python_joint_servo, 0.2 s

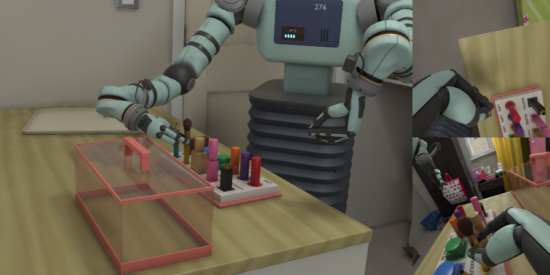R joints 42 22 9 53 118 -107 21, 543 -183 880, -45 78 -44, 87 49 -3, 3, tips 12 27 104, 14 49 105, 5 36 58. L joints 68 23 -15 48 102 -124 147, 621 116 957, -9 -88 -47, -4 -47 88, 0, tips 10 -34 103, 18 -38 104, 3 -42 105. Torso joints 263. Base. Camera 1553 234 1195, -91 -33 -27, -35 94 4
right.servo_j([0.724, 0.376, 0.150, 0.927, 2.056, -1.865, 0.363])
right.gripper.move(0.003)
right.move_thumb(0.012, 0.027, 0.104)
right.move_index(0.014, 0.049, 0.105)
right.move_middle(0.005, 0.036, 0.058)
left.servo_j([1.179, 0.394, -0.269, 0.840, 1.786, -2.159, 2.569])
left.gripper.move(0.000)
left.move_thumb(0.010, -0.034, 0.103)
left.move_index(0.018, -0.038, 0.104)
left.move_middle(0.003, -0.042, 0.105)
torso.move(0.263)
base.move(0.000, 0.000, 0.000)

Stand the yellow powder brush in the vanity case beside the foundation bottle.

right.servo_j([0.727, 0.374, 0.151, 0.914, 2.053, -1.862, 0.353])
right.gripper.move(0.000)
right.move_thumb(0.013, 0.031, 0.103)
right.move_index(0.014, 0.046, 0.104)
right.move_middle(0.005, 0.036, 0.059)
left.move_thumb(0.011, -0.037, 0.103)
left.move_index(0.019, -0.041, 0.104)
left.move_middle(0.003, -0.041, 0.104)
